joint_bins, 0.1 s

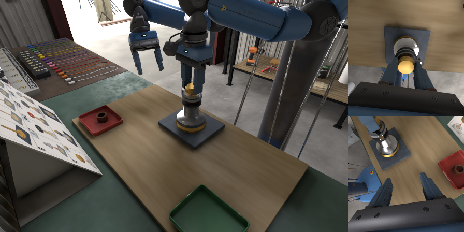R joints 27 13 96 37 -109 96, 506 -287 159, 19 54 -82, 94 -34 0, 66. L joints -36 29 79 0 -109 -150, 503 -90 164, 0 0 -100, -10 -99 0, 39. Torso joints 806. Base. Camera 886 257 441, -53 -60 -60, -73 68 -3

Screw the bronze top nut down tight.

128 128 128 128 128 128 178 128 128 128 128 128 127 143 128 128 128 128
